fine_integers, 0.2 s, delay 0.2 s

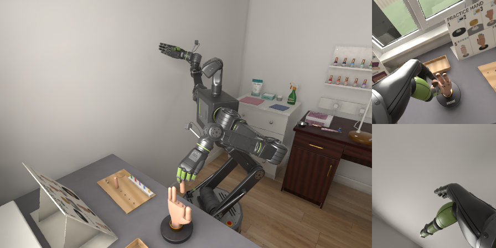R 272 -279 673, 88 39 27, 37 -92 14, 96, tips 15 -12 123, 21 106 124, 4 106 125, -13 107 122, -28 104 102. L 368 523 248, 20 -16 -97, -76 -65 -5, 5, tips 15 -33 124, 15 -62 125, 7 -45 63, -10 -43 56, -22 -42 51. Base. Camera 535 1161 789, -25 -87 -42, -96 27 1
27208,-27877,67292,-17070,-4907,-23187,9600,1495,-1204,12306,2111,10565,12424,395,10633,12532,-1254,10669,12163,-2815,10436,10223,36844,52256,24835,27705,-12940,3892,496,1505,-3340,12380,1543,-6162,12469,652,-4510,6314,-971,-4268,5608,-2199,-4220,5097,0,0,0

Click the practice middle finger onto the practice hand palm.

27296,-27821,67269,-17097,-4891,-23161,9600,1492,-1200,12307,2112,10562,12425,393,10631,12533,-1256,10666,12164,-2815,10434,10224,38704,55687,24063,27724,-12950,3859,0,1736,-4766,11941,1813,-4814,12045,647,-4436,6382,-983,-4248,5626,-2136,-4143,5144,-5,13,1
